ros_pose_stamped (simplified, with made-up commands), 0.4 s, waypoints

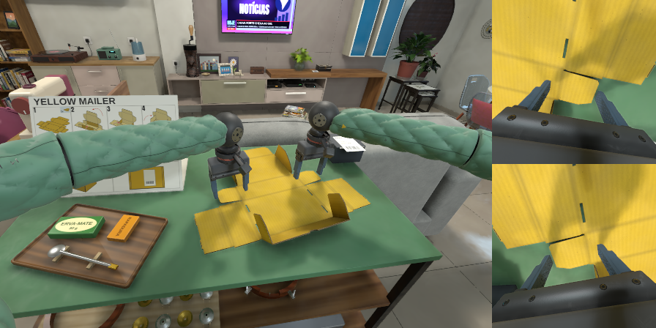R 883 23 29, -2 4 -100, -35 94 4, 86. L 785 288 29, 2 -4 -100, -35 93 -5, 86. Camera 249 258 498, 82 -2 -57, -1 -100 3
right_pose: {position: {x: 0.8827, y: 0.0234, z: 0.0286}, orientation: {x: 0.177, y: -0.984, z: -0.021, w: 0.005}}
right_gripper: {position: 0.0857}
left_pose: {position: {x: 0.7849, y: 0.2877, z: 0.0290}, orientation: {x: -0.179, y: 0.984, z: -0.023, w: 0.005}}
left_gripper: {position: 0.0856}

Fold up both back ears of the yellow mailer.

right_pose: {position: {x: 0.8781, y: 0.0363, z: 0.0339}, orientation: {x: 0.177, y: -0.984, z: -0.027, w: 0.005}}
right_gripper: {position: 0.0708}
left_pose: {position: {x: 0.7853, y: 0.2872, z: 0.0118}, orientation: {x: -0.179, y: 0.984, z: -0.014, w: 0.001}}
